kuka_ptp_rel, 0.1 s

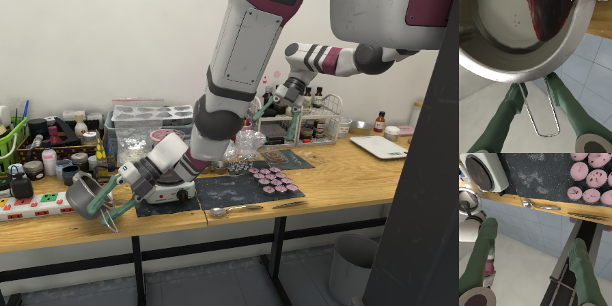R joints 47 -12 45 35 -95 42, 454 34 205, -32 54 -78, -41 -82 -40, 100. L joints 12 12 36 -42 -76 38, 283 499 90, -29 79 -55, 14 -53 -84, 26. Torso joints 938. Camera -333 386 506, 88 -25 -41, -26 -97 4

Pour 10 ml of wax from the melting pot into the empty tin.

R: PTP_REL {A1 0.06, A2 0.01, A3 -0.12, A4 0.03, A5 0.05, A6 -0.03}
L: PTP_REL {A1 0.23, A2 -0.08, A3 -0.55, A4 -0.28, A5 -0.04, A6 0.25}
L: GRIP(0.2)
